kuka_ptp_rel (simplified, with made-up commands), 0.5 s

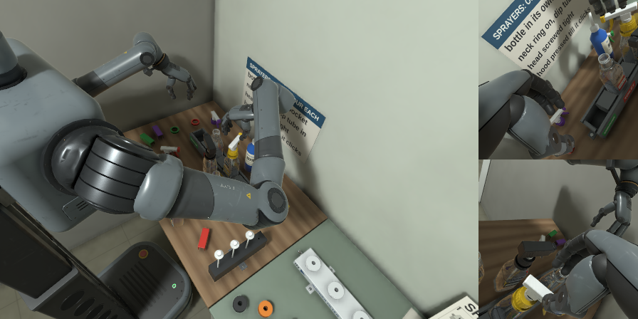R joints 39 42 -34 94 94 -84 -64, 534 -100 253, -3 8 -100, -27 96 9, 40, tips 17 18 124, 26 75 125, 6 75 125, -15 75 121. L joints 12 31 -14 116 42 -79 -8, 549 185 253, 0 0 -100, -77 64 0, 42, tips 17 -18 123, 26 -76 125, 6 -76 124, -15 -76 121. Torso joints 785. Base. Camera -6 -488 907, 54 35 -77, 63 -77 9

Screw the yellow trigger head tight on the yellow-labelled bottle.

R: PTP_REL {A1 -0.58, A2 1.74, A3 -1.20, A4 3.50, A5 -2.87, A6 -0.07, A7 2.30}
R: GRIP(26.4)
R: SET_thumb({thumb_x 0.1, thumb_y 3.5, thumb_z 0.0})
R: SET_index({index_x -0.4, index_y -3.3, index_z 0.0})
R: SET_middle({middle_x 0.0, middle_y -2.4, middle_z 0.0})
R: SET_ring({ring_x 0.0, ring_y -2.0, ring_z 0.0})
L: GRIP(41.3)
